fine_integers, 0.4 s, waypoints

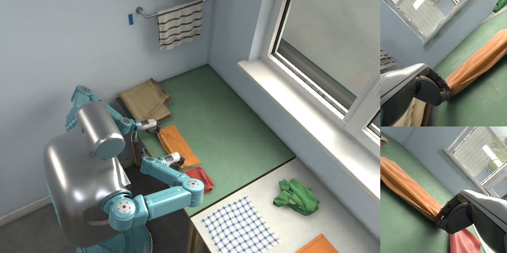R 465 10 829, 38 0 -92, 92 0 38, 0, tips 15 37 123, 21 51 125, 4 53 124. L 463 256 829, 39 0 -92, -92 0 -39, 0, tips 16 -40 123, 21 -54 125, 4 -54 124. Base. Camera 35 -736 2218, 34 52 -78, 86 -52 3
46460,992,82852,20029,20070,3964,23,1496,3671,12332,2125,5125,12512,403,5263,12387,46280,25631,82935,-20076,20006,-4078,0,1606,-4006,12293,2088,-5412,12450,416,-5370,12441,0,0,0

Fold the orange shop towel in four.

45215,1014,82574,20053,20023,3928,0,1633,4523,12033,2051,4470,12258,482,4995,12293,44910,25658,82534,-20071,19996,-4058,0,1671,-4777,12010,2008,-4964,12321,430,-5148,12344,-27,0,0
